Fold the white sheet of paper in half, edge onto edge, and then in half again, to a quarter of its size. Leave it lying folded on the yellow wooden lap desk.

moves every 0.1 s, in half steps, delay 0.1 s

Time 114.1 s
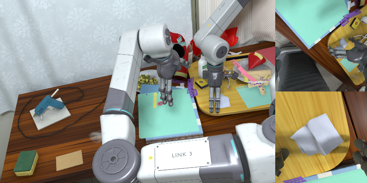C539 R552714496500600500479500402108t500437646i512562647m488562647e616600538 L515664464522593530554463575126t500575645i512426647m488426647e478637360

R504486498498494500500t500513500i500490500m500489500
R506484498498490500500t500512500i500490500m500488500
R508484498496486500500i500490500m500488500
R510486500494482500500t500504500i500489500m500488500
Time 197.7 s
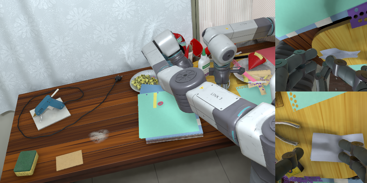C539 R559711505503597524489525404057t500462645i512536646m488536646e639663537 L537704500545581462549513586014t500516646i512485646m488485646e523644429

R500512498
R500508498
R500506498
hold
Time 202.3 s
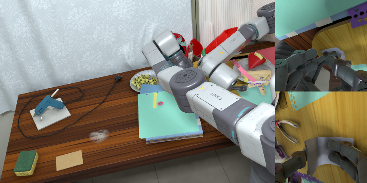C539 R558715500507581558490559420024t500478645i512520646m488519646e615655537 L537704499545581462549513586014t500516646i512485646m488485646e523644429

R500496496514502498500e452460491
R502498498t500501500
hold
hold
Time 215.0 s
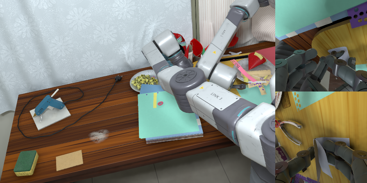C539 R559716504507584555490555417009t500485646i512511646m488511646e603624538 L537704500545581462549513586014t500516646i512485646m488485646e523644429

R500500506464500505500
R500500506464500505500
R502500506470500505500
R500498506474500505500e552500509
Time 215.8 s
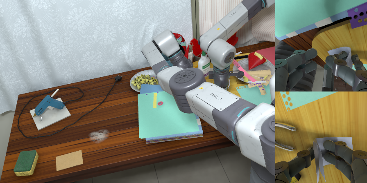C539 R559716506503598521488521403009t500486646i512512647m488512646e628624545 L537704500545581462549513586014t500516646i512485646m488485646e523645429

hold
hold
R500496498500500500500t500501500
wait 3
R500496500498500500500i500499500
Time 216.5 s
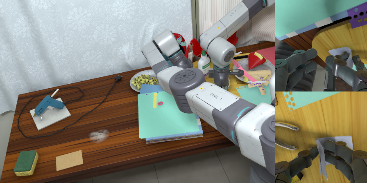C539 R559716507503598521488521403007t500487646i512512647m488511646e629624545 L537704500545581462549513586014t500516646i512485646m488485646e523644429

R500496504496500500500
R502496504496500500500t500499500i500501500m500501500
R502496500t500498500i500502500m500502500
R500496496498500500500t500492500i500508500m500508500
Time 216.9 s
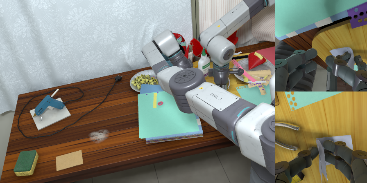C539 R559715508503598519488519402008t500487646i512512647m488512646e631624545 L537704500545581462549513586014t500516646i512485646m488485646e523644429

Rt500498500i500503500m500503500
R502496494498500502500t500494500i500507500m500506500
R502496494t500498500i500503500m500502500
R500496492500500500500t500492500i500508500m500508500
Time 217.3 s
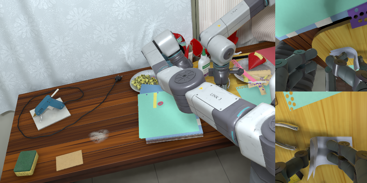C539 R559715507502599517488517402019t500481646i512518647m488517646e631624545 L537704500545581462549513586014t500516646i512485646m488485646e523644428

R500496492t500498500i500502500m500502500
R500496492t500494500i500506500m500507500
R500496492t500494500i500506500m500507500
hold
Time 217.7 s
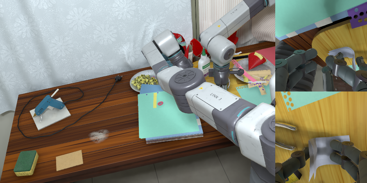C539 R559715506502598517488517402031t500475646i512523647m488523646e631624545 L537704500545581462549513586014t500516646i512485646m488485646e523644429

hold
hold
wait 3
R500492496t500499500i500501500
R500488496500498500500t500498500i500502500m500502500
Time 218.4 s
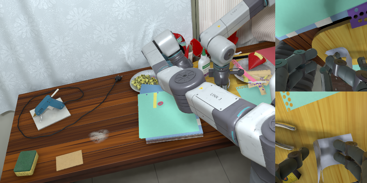C539 R559715506502599517488517402040t500471646i512528647m488528646e630624545 L537704500545581462549513586014t500516646i512485646m488485646e523644429

R498488494504494500500i500502500
R496492490506490500500t500498500i500502500
R494496488508488500500t500498500i500502500m500502500
R496498486508490500500i500502500
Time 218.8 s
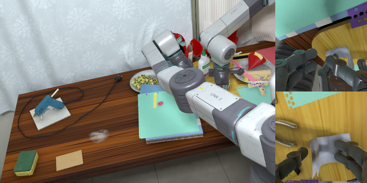C539 R558713505501598519492519402043t500469646i512529647m488530646e629623545 L537704500545581462549513586014t500516646i512485646m488485646e523644428

R498500490506494500500
R500504492506498500500
R502506494506500500500
R502506496
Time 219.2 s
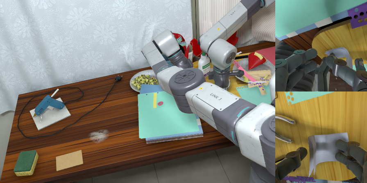C539 R558714503500597524497524403046t500468646i512531647m488531646e625623544 L537704500545581462549513586014t500516646i512485646m488485646e523644429

R500504498
hold
R500500498
hold
hold
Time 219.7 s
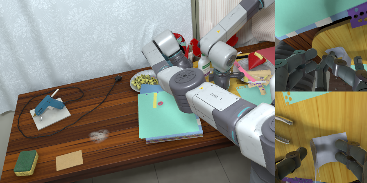C539 R558715503500597525497525403046t500468646i512530646m488531646e624624544 L537704499545581462549513586014t500516646i512485646m488485646e523644429

R500498496510500500500
R500496492518500498500t500501500i500500501m500499501
R500496490520500498500t500504499i500498500m500498500
R502496490520500500500t500503499
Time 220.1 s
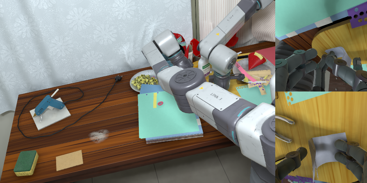C539 R558715502501594533498533406044t500468646i512529646m488530646e620623544 L537704499545581462549513586014t500516646i512485646m488485646e523644429

R502498490518500500500t500503499i500499500m500499500
R500496490516500500500t500503500i500498500m500498500e458492487
R500496490514500500500t500500501i500501500m500501500e464494489
R500498492512500500500t500502500i500498500m500499500
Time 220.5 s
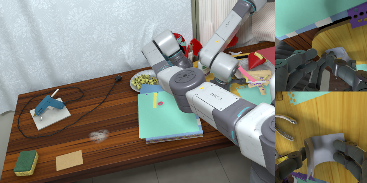C539 R558714501501590544498544410038t500472645i512527646m488527646e611622541 L537704500545581462549513586014t500516646i512485646m488485646e523644429

R502500492512500500500t500501500i500499500
R500498492510500500500t500502499
R500498492508500500500t500503499i500499500m500499500
R500498494506500500500t500499501i500501501m500501501
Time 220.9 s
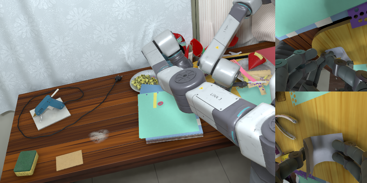C539 R558715500502586551498551414035t500474645i512525646m488526646e605623539 L537704499545581462549513586014t500516646i512485646m488485646e523644429

R502498496t500502500i500499500m500499500
Rt500502500i500499500
Rt500503499m500499500
R500498498i500499500
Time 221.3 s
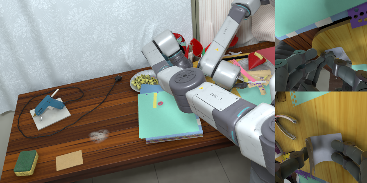C539 R558715500502585552498552415031t500475645i512524646m488524646e604623538 L537704499545581462549513586014t500516646i512485646m488485646e523644429

Rt500502500i500499500m500499500
Ri500499500
Ri500499500
Rt500501500i500499500m500499500
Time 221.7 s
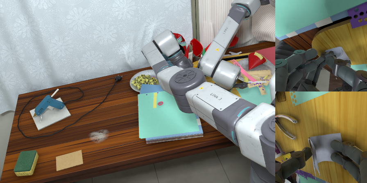C539 R558715500502585552498552415028t500478645i512523646m488523646e604623538 L537704500545581462549513586014t500516646i512485646m488485646e523644429

Ri500499500
R500498496
R500500494502500500500
R500500494504500500500t500501500i500499500m500499500
R500500494506500500500
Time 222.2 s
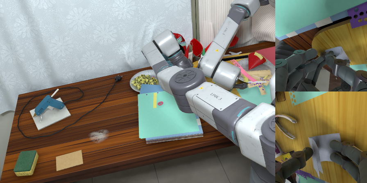C539 R558715499502585553498553415026t500478645i512521646m488522645e603623538 L537704500545581462549513586014t500516646i512485646m488485646e523644429

R502500494t500501500i500499500
R502500494504500500500t500501500m500500501
R502500494504500500500
R500498496504500500500t500502500i500500501m500500501
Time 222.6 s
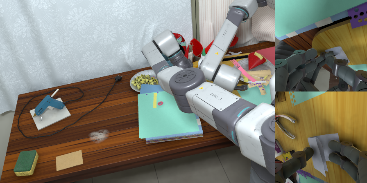C539 R558715498501583556498556417023t500479645i512519645m488520645e600624537 L537704499545581462549513586014t500516646i512485646m488485646e523644429

hold
Ri500500501
Rt500502500i500499500m500499500
Rt500501500
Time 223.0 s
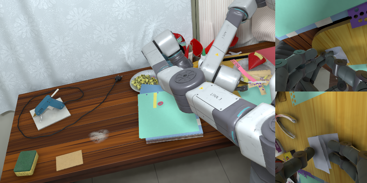C539 R557715498501582557498557418021t500481645i512519646m488519646e599624536 L537704499545581462549513586014t500516646i512485646m488485646e523644429

Rm500500501
hold
hold
R502500496502500500500t500501500i500499500m500499500
R502500494504500500500t500502500
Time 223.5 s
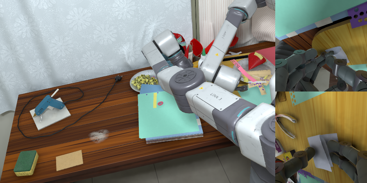C539 R557715498501582557498557418019t500482645i512518646m488518646e599624536 L537704499545581462549513586014t500516646i512485646m488485646e523644429

R502500494506500500500i500499500
R500500494508500500500t500502500i500499500
R500500494506500500500
R500500494504500500500t500502499i500499500m500500501
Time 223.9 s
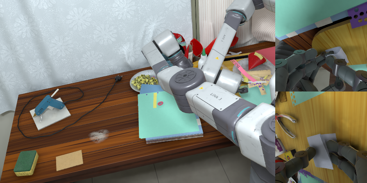C539 R558716497501580560498560420015t500483645i512515645m488516646e596625535 L537704499545581462549513586014t500516646i512485646m488485646e523644429

hold
Rm500501500
Rt500501500
hold
Rt500501500
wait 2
R502500498494500500500
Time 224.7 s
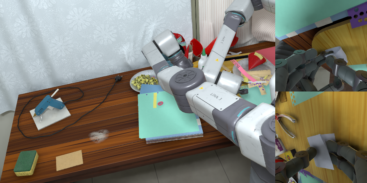C539 R557716497501579561498561421013t500484644i512514645m488515645e595625534 L537704499545581462549513586014t500516646i512485646m488485646e523644429

R502500500486500500500m500501501
R502500502482500500500
R500500502482500500500
R500498502484500500500m500502501
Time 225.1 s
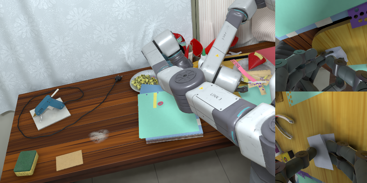C539 R558716497501584554498554416013t500484644i512514645m488514645e600625537 L537704499545581462549513586014t500516646i512485646m488485646e523644429

R500498502486500500500i500502501
R500498500492500500500t500500501
R500498498496500500500m500502501
hold
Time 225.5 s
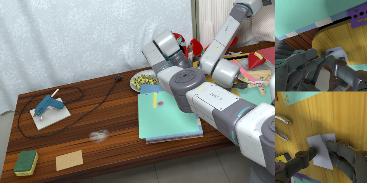C539 R558716498501589546497546411013t500484645i512514646m488514646e606624539 L537704500545581462549513586014t500516646i512485646m488485646e523644429

hold
R502496500488500500500
R502494500476500500500
R500494498468500501500
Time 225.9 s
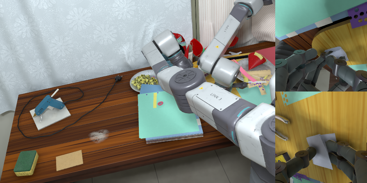C539 R557716498501591542498542410014t500483646i512515646m488515646e609624540 L537704499545581462549513586014t500516646i512485646m488485646e523644429

R500496494464500501500t500498500i500502501m500502500e564502517
R500498490466500501500t500495500i500505501m500505500
R500500490472500501500t500497500i500503500m500503500
R500502490480500500500t500494500i500506500m500505500
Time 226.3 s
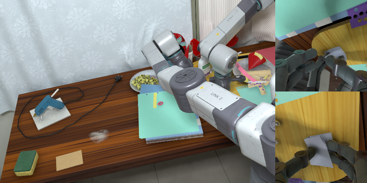C539 R557715497501598519497519402019t500481646i512517647m488517646e622624544 L537704500545581462549513586014t500516646i512485646m488485646e523644429

R500500492486500500500t500495500i500504500
R500498492t500495500
R502498494498500500500
Rt500498500
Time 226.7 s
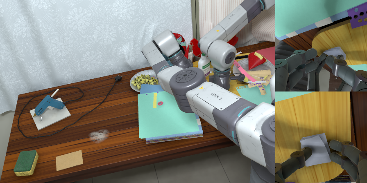C539 R557716495501600508497508400029t500476645i512522647m488522646e626626545 L537704500545581462549513586014t500516646i512485646m488485646e523644429

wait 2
Rt500501500
R500500494
R500500492
R500498492t500501500
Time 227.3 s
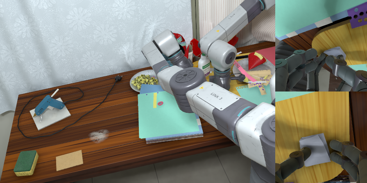C539 R557716494501600508498508400030t500475645i512522647m488522646e626626545 L537704500545581462549513586014t500516646i512485646m488485646e523644429

R500498492
Rt500501500
R502498496
Rt500501501
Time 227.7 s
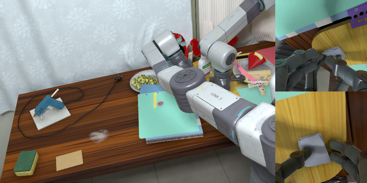C539 R557716493501600508498508400030t500476645i512522647m488522646e625626544 L537704500545581462549513586014t500516646i512485646m488485646e523644429

hold
hold
R500496502486498500500t500501500
R502494506474498501500
R502494508468498503500
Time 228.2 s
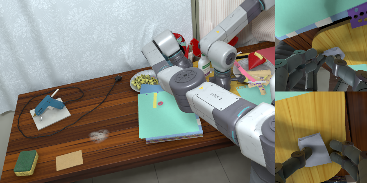C539 R558716493501600504498504400029t500477646i512522647m488522646e627627545 L537704499545581462549513586014t500516646i512485646m488485646e523644429

R502494506466496503500t500502500i500498500m500498500
R500494508470492501500t500504498i500497499
R500496508476490500500t500504499i500497499m500497499
R500496506482488498500i500497499
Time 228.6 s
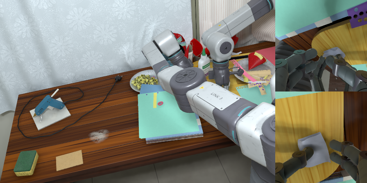C539 R558715495500598481502481402025t500479645i512521647m488522647e638629545 L537704500545581462549513586014t500516646i512485646m488485646e523644429

R502498506486486498500
R502498506486486498500m500499500
R502498506488488500500t500501500
R500498506492490500500m500499500
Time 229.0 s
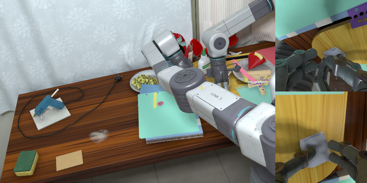C539 R558715496504595469511469405019t500483644i512518646m488520646e640631545 L537704500545581462549513586014t500516646i512485646m488485646e523644429

R500500504494490498500i500499500
R500500502496494498500m500499500
R500500502498496500500
Ri500499500m500499500
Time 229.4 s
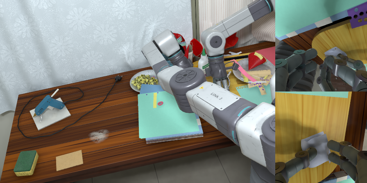C539 R558715498506593465517464408016t500485644i512518646m488519646e640632545 L537704500545581462549513586014t500516646i512485646m488485646e523644429

Rt500499501m500499500
hold
Rm500499500
Rt500499500i500499500
Rm500499500
hold
R502496494t500498501
R502494492t500495502i500503501m500502501
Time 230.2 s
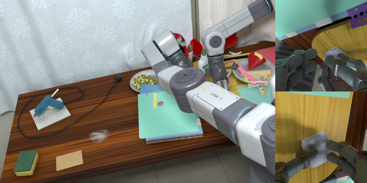C539 R558715498506593464517464408014t500486644i512516646m488517646e640632545 L537704500545581462549513586014t500516646i512485646m488485646e523644429

R502494492t500493502i500505501m500504501
R502494492496500498500t500493501
R502494496492500498500t500493501
R500496498488500498500t500494501
